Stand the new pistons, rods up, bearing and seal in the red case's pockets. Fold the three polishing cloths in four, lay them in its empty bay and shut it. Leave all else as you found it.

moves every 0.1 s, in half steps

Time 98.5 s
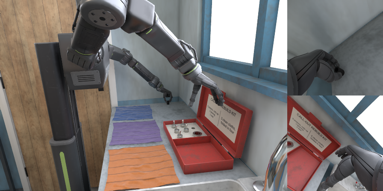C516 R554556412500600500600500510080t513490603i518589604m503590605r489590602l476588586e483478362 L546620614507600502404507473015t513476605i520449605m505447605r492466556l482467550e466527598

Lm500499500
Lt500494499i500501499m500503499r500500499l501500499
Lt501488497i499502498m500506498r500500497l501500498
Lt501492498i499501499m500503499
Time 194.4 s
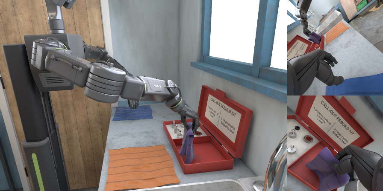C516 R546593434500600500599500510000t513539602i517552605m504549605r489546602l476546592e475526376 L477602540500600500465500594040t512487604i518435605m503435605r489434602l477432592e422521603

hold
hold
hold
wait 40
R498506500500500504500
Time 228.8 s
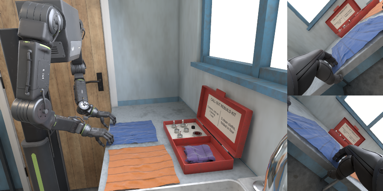C516 R449627472537593504592462509033t513518604i518563606m504565605r489561602l477562592e404553406 L444627526537593504408538491032t513482604i518439605m503436605r489440602l477438592e390540572

R496500498i500494500m500495500r500497500 L494500498t500497500m500505500
Rm500495500 Lt500497500m500506500
R498500500m500495500 L496500500t500493499i500505499m500503499r500504500l500504500
Rt500503499i500495499m500499499r500497500l500497500 Lt500499500i500502500m500503500r500501500l500501500
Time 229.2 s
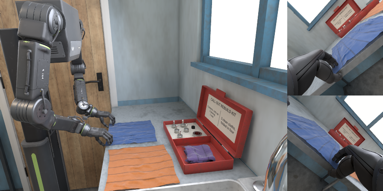C516 R448626472537593504592462509027t513521605i518559606m504561606r489558602l477559592e403553405 L444626526538593504408538491024t513478604i518442605m503440606r489443602l477441592e390540572

Rt501511497i500491498m500497499r500496500l500496500 Lt500494499i500505499m500503499r500503500l500503500
Rt500501500i500497499m500499500r500499500l500499500 Lt501488497i500508498m500505499r500503500l500504500
Rt500505499i500494499m500498500r500497500l500498500 Lt501489497r500504500
Rt501509498i500491498m500496499l500498500 Lt500493498i500505499r500503500l500503500
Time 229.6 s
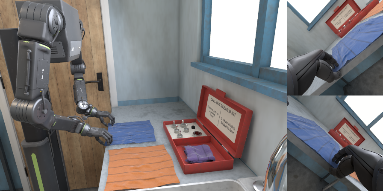C516 R448626472537593504592462509019t513526603i518557605m504560605r489555602l477556592e403553405 L443626526537593504408538491015t513472603i518446605m503443605r489447602l477446592e390540572

Rt501510497 Lt500497499i500503500r500502500
Rt500505499r500498500l500498500 Lt500499500i500501500m500501500
Rt500501500i500495499m500499500r500498500l500498500 Lt500501500r500501500l500501500
Rt500499501i500497500m500500501l500498500 Lr500501500
R502504498t500498501r500498500l500498500 Lt500501500
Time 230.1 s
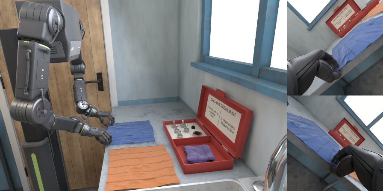C516 R448626472538593504592462509012t513530603i518554605m504556605r489551602l477552592e403553405 L443626526538593504408538491015t513474603i518447605m503444604r489450602l476448592e390540572

Rt500502499i499495499m500499500 Lt500496499i500502500m500501500
Rt500505499i499494499m500498500r500498500l500498500 Lt501489497i499506499m500503500
Rt500502500i500495499 Lt502482494i499510497m500505499
R500506498m500499500 Lr500501500l500501500
Rt500506498i500492498m500497499r500499500l500499500 L502504498t503476489i500514495m500507498
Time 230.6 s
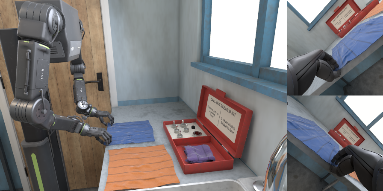C516 R448626472538593504592462509011t513530603i518553606m504555605r489549602l477550592e403552405 L443626526538593504408538491009t513470603i517450604m503447604r489450602l476448592e389540572

R500504498t501510496i499490497m500496499 L502502500t502478490i500512496r500502500l501502500
Rt501512496i499489497m500496499 L502502500t502485494i500508498m500503500
R502504498t500504499i500493498m500499500r500499500 L504502500t501488495m500501500r500502500l500502500
R502504498t500499501l500499500 L502502500t502486495i499508498m500502500r500502500l500502500
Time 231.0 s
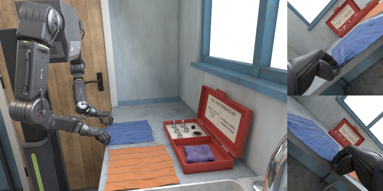C516 R447626472538593504592462509001t514537601i517550605m504552604r489548602l476550592e403552405 L442626526537593504408538491000t513465602i518453604m503452603r489452602l477450592e389540572

Rt500500501i500495499m500499500r500499500 L500502500t502485494i499509497m500503500r500502500l500502500
R502504500t500501500i499494499r500499500 L500502500t502483492i499511496m500504499r500502500l500502500
Rt500503499i499493498m500498500r500499500l501499500 Lt502482491i499513495r500502500l500502500
R502504500t500505498i500492498m500498500r500498500l501498500 Lt503481490m500504498r500502500l500502500
R502504498t500506497i500492497 Lt503480490i499514495m501504499
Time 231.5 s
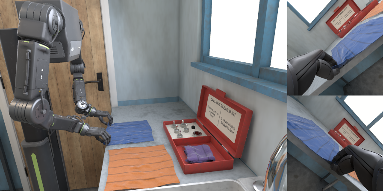C516 R447625472537593504592462509000t514537602i518549605m504550604r489546602l477548592e403552405 L442626526537593504408538491000t513464602i517452605m503453603r489455602l477454592e389540572

Rt501508497i500491497m500497499 Lt503479489i500515494m501505499r500501500l500501500
Rt501509497i499491497r500499500 Lt504478488i500516493m500505498r500501500l500501500
Rt501510496i499490496 Lt504477487i499517493m500506498r500501500l500501500
Rt501511495i499489496m500497499r500499500l500499500 Lt503476486i498517492r500501500
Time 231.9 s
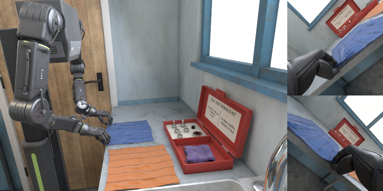C516 R447625472537593504592462509000t514538602i518548605m504549604r489545602l477547592e403552405 L442625526537593504408538491000t514463602i519453605m503454604r489457602l477455592e389540572

Rt501512495i499488496 Lt504475485i498518492
Rt501513494m500496499 Lt503474485m500507498r500501500l500501500
Rt502514493i499487495r500499500 Lm500507497
Rt502516492i499486494m500495498r500498500l500499500 Li499519491r500501500
Rt502517492i500485494 Lt504474484l500501500
Rt503518491i500484494 Li499520491m501507497
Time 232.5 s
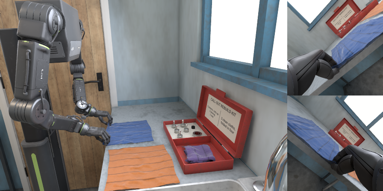C516 R447625472537593504592462509000t513538602i517548605m503548604r489544603l477545592e403552405 L442625526537593504408538491000t512462602i516452605m503454604r489458602l476456592e389540572

Rt503519490m500495498
Rt503520489i498483493m500494498l500499500
Rt503521488i498482492 Lr500501500
R504502498t504522488r500499500 L504500498
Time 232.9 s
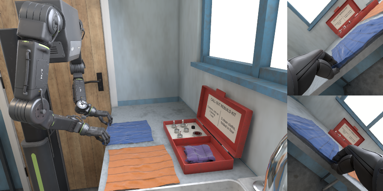C516 R447625472537593504592462509000t513539602i520547605m503547604r489544603l477544592e403552405 L442625526537593504408538491000t513462602i519453605m504454604r489458602l476457592e389539572

R506492500500500504500t503519490i497484493m501495498r500498500 L506492500500500504500m500507497
R510482499498500508500t502514494i496489496m501496499l500499500 L508482500500500508500
R510474499499500510500t502511495i496490496m501497499 L510472501499500510500t503478488i498517493m500506498
R508470498499500510500t503512495m500496499 L508468502499500510500t503478488
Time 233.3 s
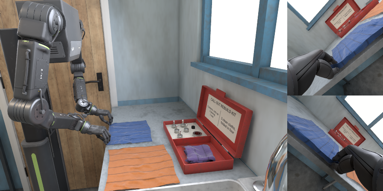C516 R448623472534594503594466509000t511540602i519545605m503547605r489542603l477544592e402552403 L443623526534594504406534491000t513461602i517453606m503455604r489459602l476457592e389538574

R508468498499500510500t504514494i498487495m500495498r500499500l500499500 L508466500499500510500t504477487i499519491m501506497l500501500
R512466499499500510500t504515493e507496482 L510466499499500510500t504476486i503519491m501507497r500501500
R516464499499500512500t504516492i498485494 L516464501499500512500t504475485i501520490
R520464501499500514500t504517491i497485493m501493497r500499500l500499500 L520464503499500514500t503474484i499521490m501508496
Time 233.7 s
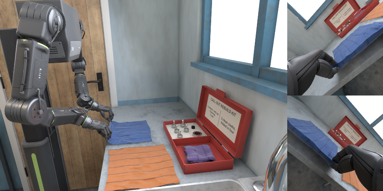C516 R450617472528596502596472509000t511540602i518546606m503547605r489541603l477543592e403551400 L444617526528596503404528491000t515460602i518453606m503455605r489459602l476458592e390535579

R524464501499500516500t505518490i499484493 L526464503499500516500
R528464501499500516500t506519489i499483492 L528464503499500516500l501501500
R530464502499500516500t506520489i499482492 L530464502499500516500
R532464502499500516500t506521488m501492497 L532464502499500516500
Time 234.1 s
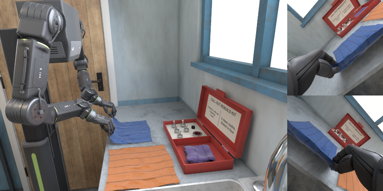C516 R454611472518598502598481509000t511540602i519545606m503547605r489540603l477542592e405551398 L448611527519598502402519490000t515460602i517452606m504455605r489460602l477458592e392532582

R534466502499500518500t505522487i497482491m501492496e508502506 L534466502497500518500
R536470502497500518500t506524486i498481491e505504512 L536470504497500518500
R540474502497500520500t506524485m500491495e507506518 L540474504497500520500
R542478502497500522500t506525484i497480490e509508524 L542478504499500522500
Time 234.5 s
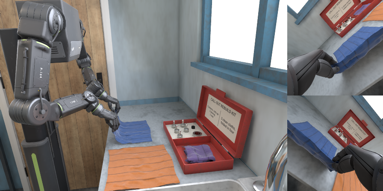C516 R459606473508600500599492509000t511541602i518545606m504547605r489540603l477542592e406551400 L454606527508600501401508490000t515460602i517452606m504455605r489460602l477459592e397530585

R546482504497500522500t506526484e508510532 L544482504499500524500
R546486504499500522500l500499500e508512540 L546486504497500524500
R548488503497500522500e508512544 L546486506497500522500
R546488504497500524500i497480490r500499500e516512545 L548488505497500522500
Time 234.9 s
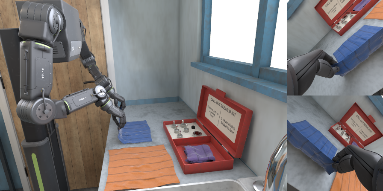C516 R467603473494600499599506509000t511541602i519544606m502547605r489540603l477541592e408553406 L462603528494600500401494490000t515459602i517452606m504455605r489460602l477459592e405529586

R546490504497500524500 L546490506497500524500
R546494502497500524500 L546494504497500524500
R548498501497500522500 L546498504497500524500e556500495
R548502503499500520500e529508555 L548502503499500522500
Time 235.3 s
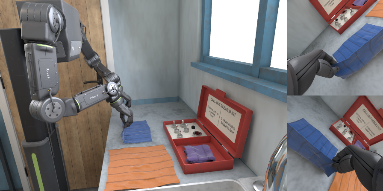C516 R475602474480598497597520509000t511542602i518545606m502547605r489539603l477541592e415555412 L469602529480598498403480490000t515459602i517452606m504455605r489460602l477459592e413530586

R548506503499500520500e499506588 L548508503499500522500
R546510504499500520500e480502619 L546512506499500520500
R542514502497500520500e481494629 L544514506497500520500
R530514500497500516500e492490611 L540514506497500518500
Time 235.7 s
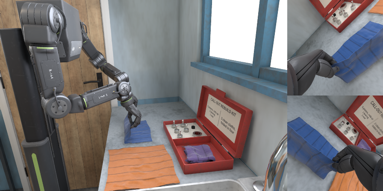C516 R482603475469595497595531509000t511542602i518545606m502547605r489539603l477541592e414556430 L476604529469595497405469491000t515459602i517452606m504455605r489460602l477459592e422531583

R516508499499500510500e498492568 L536512504499500516500
R506502498 L528508501499500512500
hold
hold
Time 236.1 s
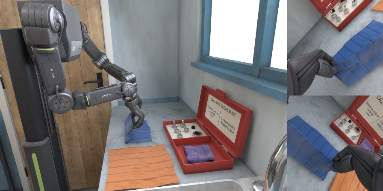C516 R485605475463593497592537509000t511542602i518545606m502547605r489539603l477541592e414555438 L482606530460592496409460491000t515459602i517452606m504455605r489460602l477459592e427532580

hold
hold
hold
hold
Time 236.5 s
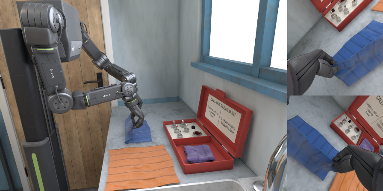C516 R485605475463593496592537509000t511542602i518545606m502547605r489539603l477541592e414554438 L483606530460591496409459491000t515459602i517452606m504455605r489460602l477459592e428532580

hold
R508504500 L504504500502500500500
R516510501e526502491 L512510501
R524514503e541502480 L520516503
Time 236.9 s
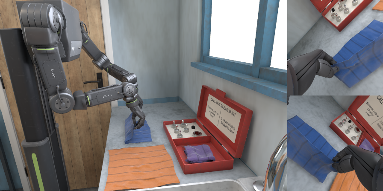C516 R487606476463593496592537509000t511542602i518545606m502547605r489539603l477541592e415555438 L484607530459591496409459491000t515459602i517452606m504455605r489460602l477459592e428532580

R528518503500500500500e551504473 L524518505
R532520500e555502471 L526520503
R532520500e557500473 L526520503
R532520500e557496473 L524520503
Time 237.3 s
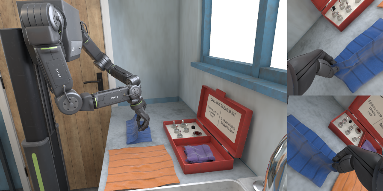C516 R492610476463593496592537509000t511542602i518545606m502547605r489539603l477541592e423555434 L489610531459591496409459491000t515459602i517452606m504455605r489460602l477459592e431534577

R530522500e555494477 L522520503
R528522501500500502500e551494483 L520520501502502502500
R524522499500500504500e548494490 L516520501500500504500
R520522499500500506500e544492496 L516520501500500504500
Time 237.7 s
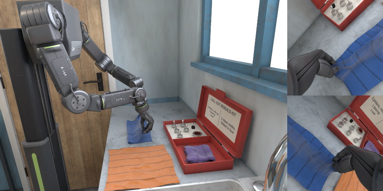C516 R497613477461592496592539509000t511542602i518545606m502547605r489539603l477541592e432554431 L492614531458591496410458491000t515459602i517452606m504455605r489460602l477459592e434535574

R518522499500500506500e542490498 L514520501500500504500
R518522499500500506500e542488500 L514520501500500504500
R516522497500502508500e540488502 L512520501500500504500
R516522497498502508500e538488506 L512520501500500504500
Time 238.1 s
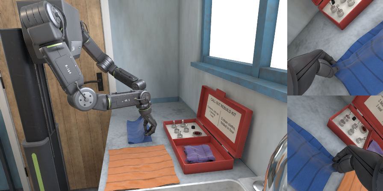C516 R500617477457590496590543509000t511542601i518545606m502547605r489539603l477541592e439552431 L495618532455589496411455491000t515459601i517452606m504455605r489460602l477459592e437536571

R516522497498500506500 L512520501500500504500
R516522499498500506500 L512518501
R514520497500500506500e532486508 L512516501500500502500
Re526488503 L506510502500500502500
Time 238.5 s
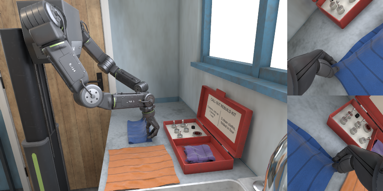C516 R503621477454588495588547509000t511542601i518545606m502547605r489539603l477541592e444550433 L497621532454588496412453491000t515459601i517452606m504455605r489460602l477459592e439537567

hold
hold
R498500496
L498498500
